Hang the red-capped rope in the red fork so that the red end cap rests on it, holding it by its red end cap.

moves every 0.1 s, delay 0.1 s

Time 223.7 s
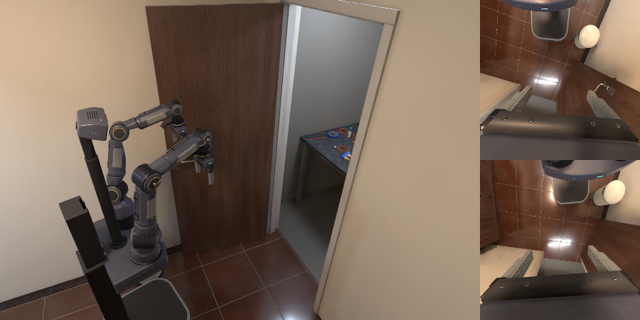C534 R459732547500600500439500579110e409688489 L417730622500600500439500579110e347692593

B570494495
B571494495
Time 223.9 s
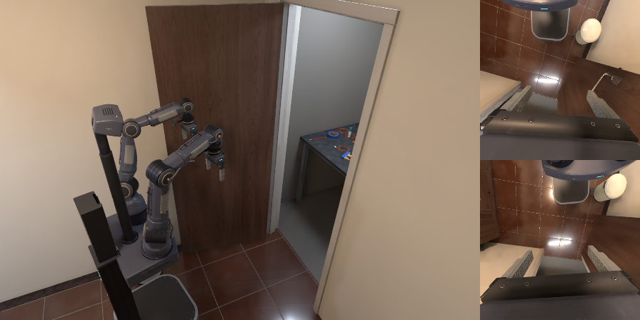C534 R472732555500600500440500580110e421688497 L430730629500600500440500580110e360692601

B574494495
B573495495
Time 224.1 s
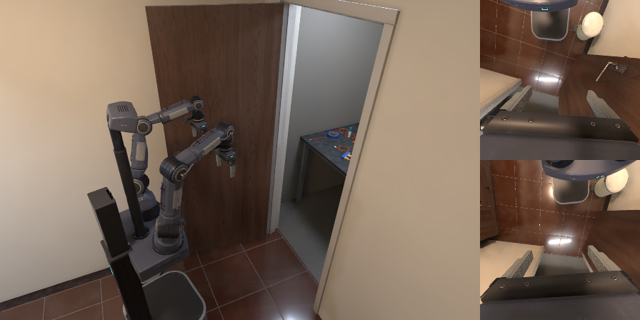C534 R485732562500600500440500580110e434688504 L444730637500600500440500580110e374692609

B575495495
B576494495
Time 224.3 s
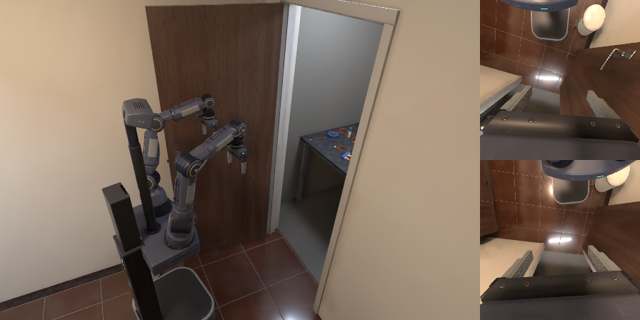C534 R499732570500600500441500581110e447688513 L458730645500600500441500581110e388692618

R498499499 B579493495
B578494495
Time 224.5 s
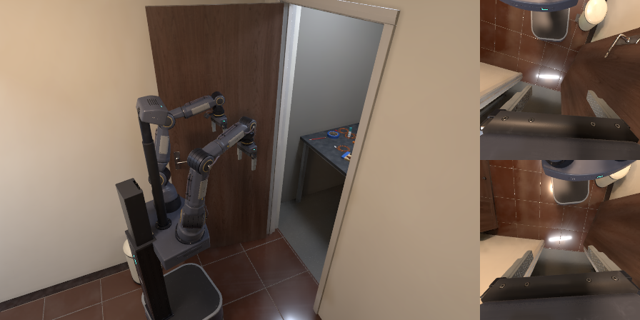C534 R512732577500600500442500581110e461688521 L472730653500600500442500581110e402692626

B579494494
B577494494
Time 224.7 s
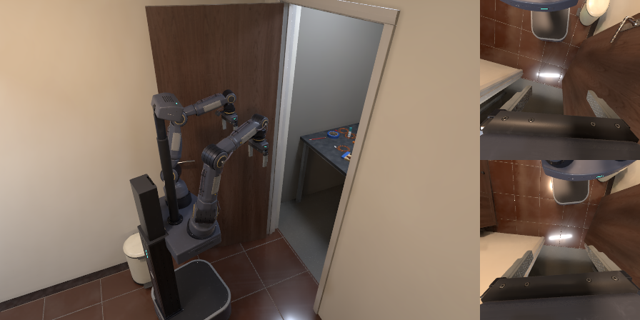C534 R527732585500600500442500582110e475688529 L488730661500600500442500582110e417692635

B578494495
B578494495
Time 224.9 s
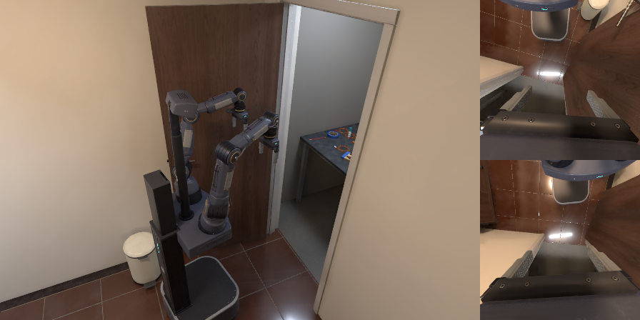C534 R541732593500600500443500582110e489688537 L503730669500600500443500582110e432692643

B578494495
B580493494
